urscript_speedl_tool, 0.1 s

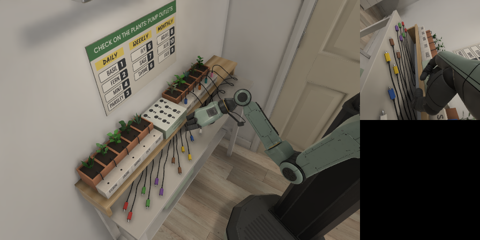R 59 792 721, -52 80 30, -76 -27 -59, 12, tips 22 34 129, 24 79 131, 8 52 89, -13 48 80. Base. Camera 884, 0 72 70, 100 0 0

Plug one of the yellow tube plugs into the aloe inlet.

speedl(in_tool([0.118, 0.045, 0.032, 0.35, 0.74, 0.51]), a=5)
rq_move(227)
set_thumb([0.000, 0.000, 0.000])
set_index([0.000, 0.000, 0.000])
set_middle([0.000, 0.000, 0.000])
set_ring([0.000, 0.000, 0.000])
set_base([0.000, 0.000, 0.00])
